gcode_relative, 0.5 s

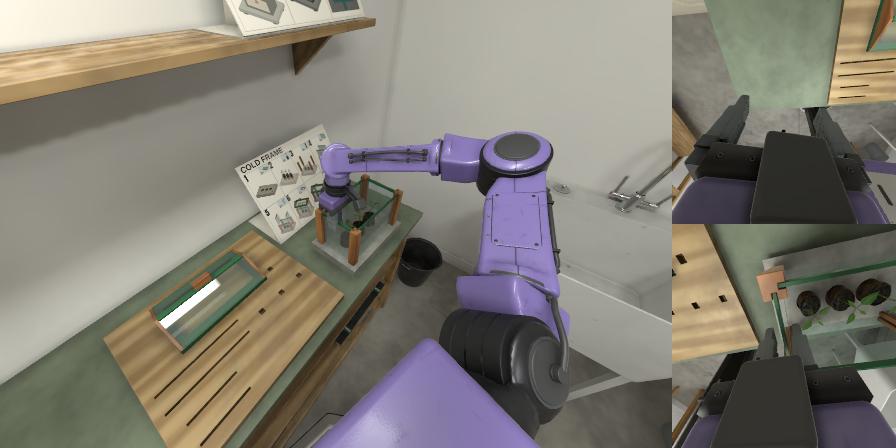R 514 -351 174, 1 1 -100, 22 -98 0, 24. L 400 440 380, 0 0 -100, 0 -100 0, 94. Base. Head -37 46. Camera 115 -49 685, 56 -42 -72, -60 -80 0

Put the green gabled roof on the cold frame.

T1 G91 G1 X19.2 Y74.7 Z14.6 A0.0 B-0.3 C17.8 S27.0
